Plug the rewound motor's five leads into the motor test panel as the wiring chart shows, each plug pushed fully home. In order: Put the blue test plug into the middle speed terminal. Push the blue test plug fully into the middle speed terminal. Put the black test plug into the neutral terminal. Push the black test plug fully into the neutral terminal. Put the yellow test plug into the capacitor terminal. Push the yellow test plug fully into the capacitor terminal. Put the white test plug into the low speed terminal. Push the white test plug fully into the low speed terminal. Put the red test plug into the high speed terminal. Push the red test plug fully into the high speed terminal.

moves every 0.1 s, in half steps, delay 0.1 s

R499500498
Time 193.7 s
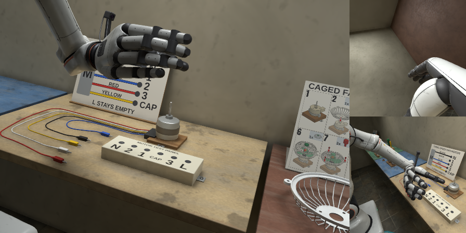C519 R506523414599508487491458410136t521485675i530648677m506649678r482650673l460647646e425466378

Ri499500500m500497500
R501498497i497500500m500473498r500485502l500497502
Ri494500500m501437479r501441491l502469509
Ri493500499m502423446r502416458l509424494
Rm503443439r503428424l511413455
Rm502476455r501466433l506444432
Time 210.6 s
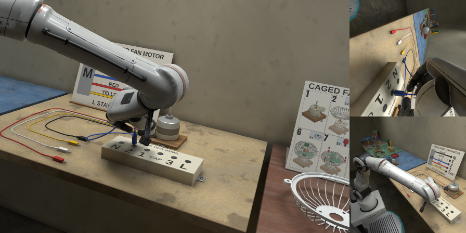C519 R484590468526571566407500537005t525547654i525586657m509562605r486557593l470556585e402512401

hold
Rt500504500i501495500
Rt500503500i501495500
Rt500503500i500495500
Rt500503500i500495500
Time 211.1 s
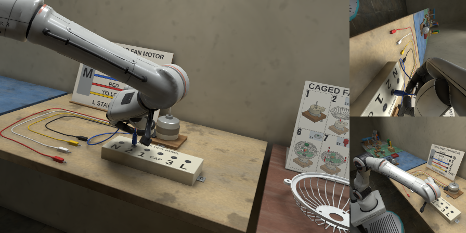C519 R484590468526571566407500537000t525552655i526579657m509562605r486557593l470556585e402512401

Rt500504500i500494499
Rt500504500i500499499
Rt500504500i500500499
Rt501505497i502493496m499500499r500500499l500500499
Rt502511493i503485492m500500496r500500496l501500496
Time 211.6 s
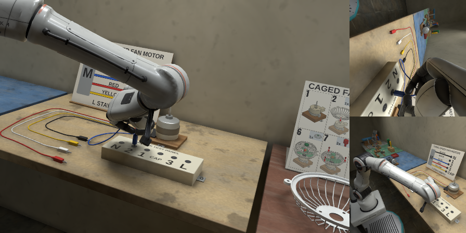C519 R484590468526571566407500537000t524556655i526578658m509562605r486557593l470556585e402512401

Rt503517489i504479487m500499495
R497502499m500500495r500500496l501501496
R500506500t502518490m500500495r500500496l501501496
R502512499m500500496r500500496
R502518499m500500496r500501496l500501497
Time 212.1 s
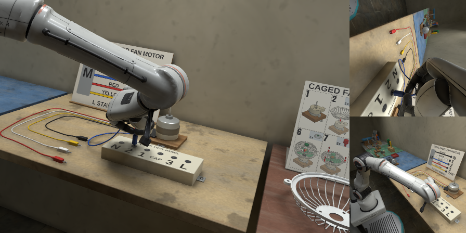C519 R484590469525571566407499537000t525556654i527578658m509562597r486557587l470557578e402512401

R504524498i504479487m500500496r500501496l500501497
R504528498
R502530499m500500496r499501496l500501497
R501528497
R502532499t504516492m500501497r499501497l500501497
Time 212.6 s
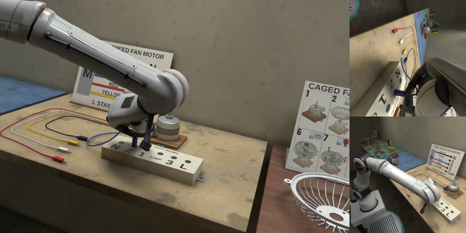C519 R484592469526570566407499537000t522557652i526578658m509562591r486559581l469559574e403512401

R502532499m500502498r500502498l500501498
R502526499
R502516499
R502506499
R500496500
R498492501
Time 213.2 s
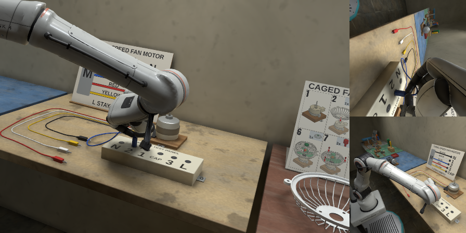C519 R484592469525571566407499537000t523557653i526578659m509564589r486560579l469560572e403513401

R497492499
Rt503516492m500501499r499501500
R499494498t503512495i504484490r499502499
Rt502509497i503487492m500501499l500500499
Rt502507497i503488493r500501499l501500500
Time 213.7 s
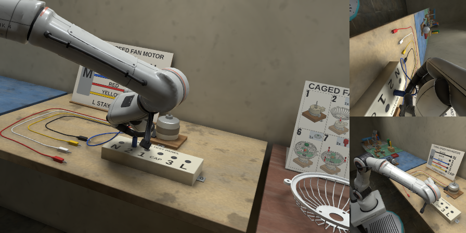C519 R484591469526571566407500537000t524557653i526577659m509564589r485561579l469560572e403512401

R497496497t501501499i501496495m500500503r500497503l501499502
R496496495t500493501i499505497m500498512r501494507l501498506
R498496494t499489502i498510498m500497515r500498510l501497511
R495494489t499489501i498511499r500499507l501497510
R487492475497498499500t500494500i499506500m499500507r500500504
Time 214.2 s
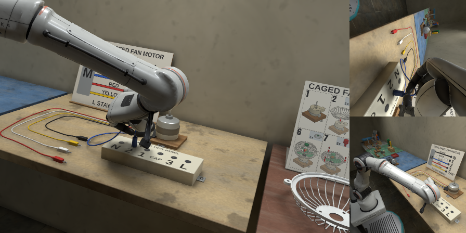C519 R484591468526571566407500537003t524549655i525584656m509562601r486558587l469557580e402512401

R479488466494492496500r500500503l500500502
R472486466486484493500r500500503l501500501
R468484477477478492500r500500503
R462482492474476490500r500500503
R459482505472476490500r500500502
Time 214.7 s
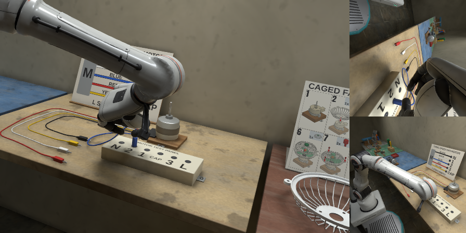C519 R477588460522577560403509524009t525545654i525588656m509562605r486557592l470556584e396508401

R457484512472476490500
R458484518474474489500
R459484520475474491500
R457484523475476491500
R458488524474476490500
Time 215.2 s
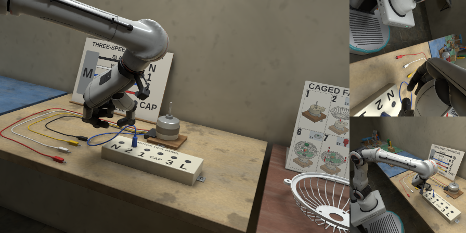C519 R466584463519587545403523497008t525545654i525588656m509562605r486557594l470556584e388505406

R458490524474476490500
R457494523475476491500
R457496523475474491500
R457500523475476491500
R457504523474476490500
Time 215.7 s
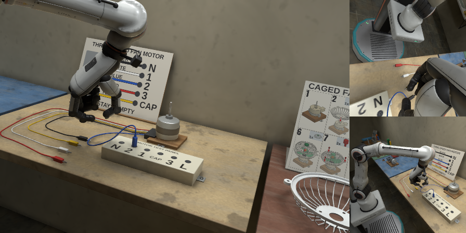C519 R455583468520594528409529469008t525545654i525588656m509562605r486557594l470556584e382504411

R457508523474476490500
R457510523475476491500
R459516522476476491500
R459518522476476491500
R460518519476476489500
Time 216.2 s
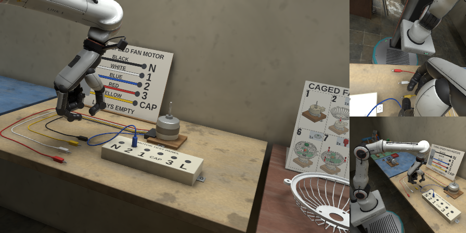C519 R444586473526596511423527442008t525545654i525588656m509562605r486557594l470556584e378504418

R462520518474476490500
R463522520475478491500
R464524522476478491500
R466526523476476489500
R472526525476476489500
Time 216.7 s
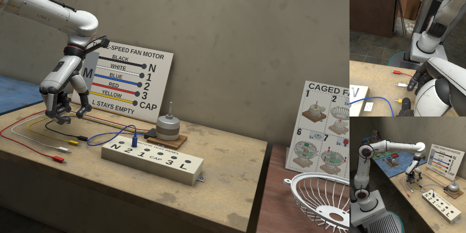C519 R434592478535594495441518421008t525545654i525588656m509562605r486557594l470556584e374506426

R477528527476476491500
R485528530476476491500
R494528533476476489500
R503526533478478490500
R509524531483482492500
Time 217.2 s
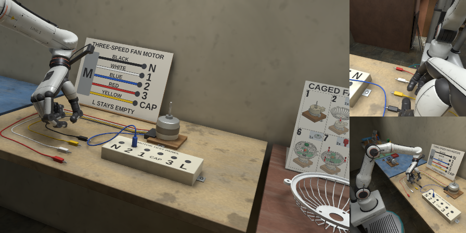C519 R431599486547587483463502407008t525545654i525588656m509562605r486557594l470556584e373513440

R509518522489488494500i501499500
R505508511494494496500
Ri500499500
hold
hold
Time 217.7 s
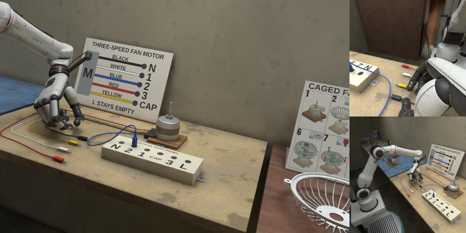C519 R433602490551584480470496405008t525545654i526588656m508562606r486557594l470556584e373516445

hold
hold
R503500497
hold
R501498497
hold
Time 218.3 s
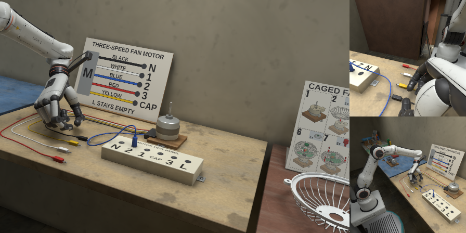C519 R433602490551584480470496405008t525545654i525588656m508562606r486557594l470556584e373516445

hold
R512510493
R523524488
R525530487500498500500
R519528489
R508524494
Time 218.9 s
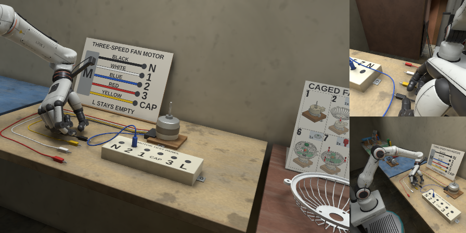C519 R437608488551584480470496405008t525545654i525588656m508562606r486557594l470556584e375518446

R504520498
R500514500
Ri499500501
hold
Ri498500502
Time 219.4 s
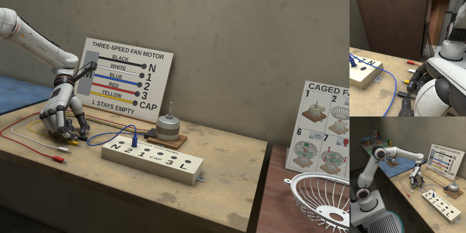C519 R438610488551584480471495405008t525545654i526588655m508562606r486557594l470556584e376518447

hold
R504510498509500496500
R504510498515498496500
Ri498499502
hold
hold
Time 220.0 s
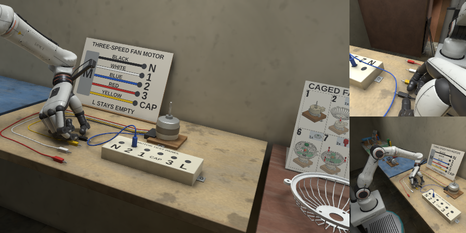C519 R438609488552584484471499404008t525545654i525588656m508562606r486557594l470556584e375516444

R503504497507500497500
R503498497
R507498501507500497500
R511502506
R511506511
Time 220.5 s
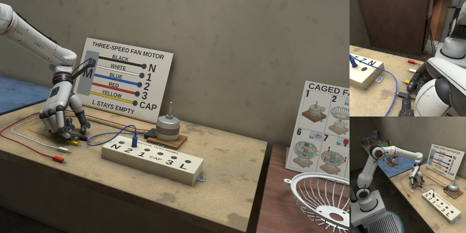C519 R439608488553584486471502404008t525545654i525588658m509562605r486557594l470556584e375516443

R507508512
R505510511i500499499
R503508507
R498504501504508498500
R491502495504514498500i500501500
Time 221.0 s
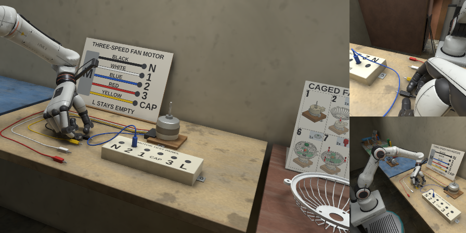C519 R440610492553584486471502404007t525545654i525586657m509562605r486557594l470556584e376518446

R494504496502510499500m499500500
R498506496i501501499
hold
hold
Ri500501501
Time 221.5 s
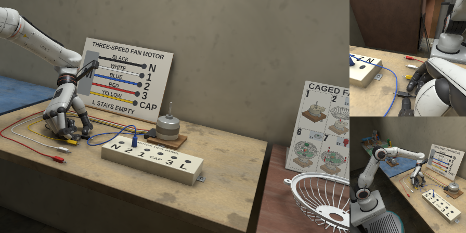C519 R439611491552584483465503407007t525546654i526587655m508562605r486557594l470556584e377519447

Ri499501502
Ri499502502
hold
R500502500i498502501
hold
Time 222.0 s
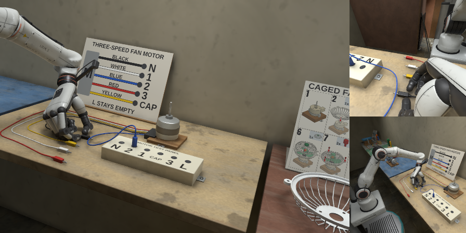C519 R439611491552584483465503407008t525546654i526587656m508562605r486557594l470556584e377519447

Rt500504500i500497501
Rt500505500i501496500
Ri501496500
Rt500503500i501495500
Rt500502500i501496500
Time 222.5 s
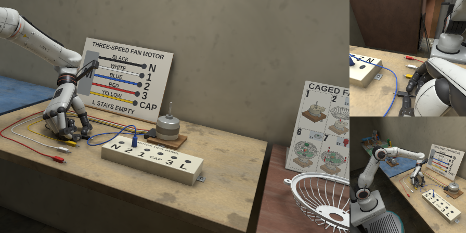C519 R439611491552584483465503406001t525550654i527584656m508562605r486557594l470556584e377519447

Rt499503500i500496500
Rt500499500i499500500
Rt500506497i500493497m501500497r500500498l500500498
Rt502513493i502487492m501500495r500500496l500500496
Rt502517491i502483490r500500496l501500496
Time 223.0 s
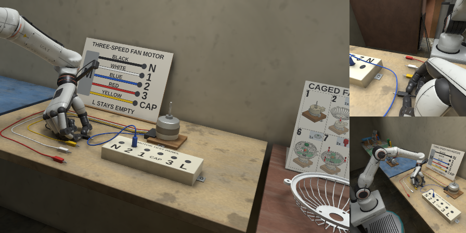C519 R439611491552584483465503406000t525552653i527580656m508562602r486557592l470556583e377519447

R497498499t502516492i502485491m501500495r500500496l501501496
R488492503t502517492i503483492m500500496r500500496l501501496
R481480506i503484492m500500496r500500496
R481466506504504500500t501512494i502488494m500500496r500501496l500501497
R484458503511508504500t501509496i502491495m500500496r500501496l500501497
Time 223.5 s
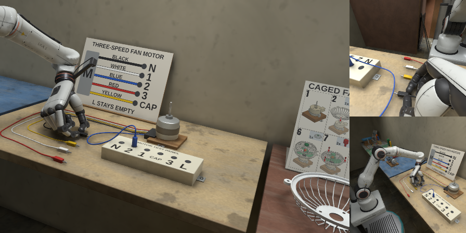C519 R436607492552584484464505407000t524552654i526580656m509562596r486557586l470557577e375518446

R495458498518514507500i502492496m500500496r500501496l500501497
R505460496526520510500i502491495m500500496r499501496l500501497
R510462493529522512500i501492496m500501496
R511462491529522512500t501510495i501490494r499502498l500501498
R513460490529522512500t502512494i502488493m500502498l500501499
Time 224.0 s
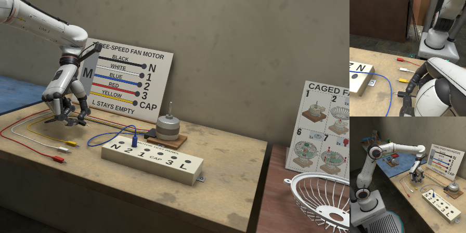C519 R436597492542591496447521418000t524552654i526580656m509563590r486559581l469559573e376511436

R515462489529522512500t502514493i503486492r500502499
R515464489529522512500t502516492i503484491r500502499
R516466487529522512500t502517491i503483490
R519468483528522510500
R522470480528520510500
